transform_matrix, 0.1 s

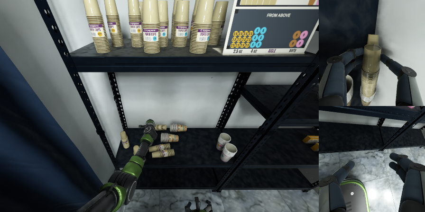R 308 -218 595, 59 -32 -74, -10 -94 32, 81, tips 0 -50 145, 12 48 147, -12 48 147. L 816 80 661, 57 10 -82, 82 1 57, 35, tips 0 26 145, 12 -25 146, -12 -27 146. Base. Head 0 38. Camera 119 0 1437, 79 0 -62, 0 -100 0
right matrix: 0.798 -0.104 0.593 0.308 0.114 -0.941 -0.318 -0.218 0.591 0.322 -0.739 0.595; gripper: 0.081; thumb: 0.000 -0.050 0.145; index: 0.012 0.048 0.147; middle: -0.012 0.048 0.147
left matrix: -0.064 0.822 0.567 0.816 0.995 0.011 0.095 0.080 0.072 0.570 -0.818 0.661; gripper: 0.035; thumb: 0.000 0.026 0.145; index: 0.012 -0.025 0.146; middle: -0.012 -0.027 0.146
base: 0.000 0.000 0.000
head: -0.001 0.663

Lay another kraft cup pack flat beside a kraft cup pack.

right matrix: 0.798 -0.104 0.594 0.308 0.114 -0.941 -0.319 -0.218 0.592 0.322 -0.739 0.594; thumb: 0.000 -0.049 0.145
left matrix: -0.091 0.815 0.572 0.816 0.963 -0.074 0.259 0.085 0.253 0.575 -0.778 0.698; gripper: 0.021; thumb: 0.000 0.013 0.140; index: 0.012 -0.014 0.143; middle: -0.012 -0.014 0.143
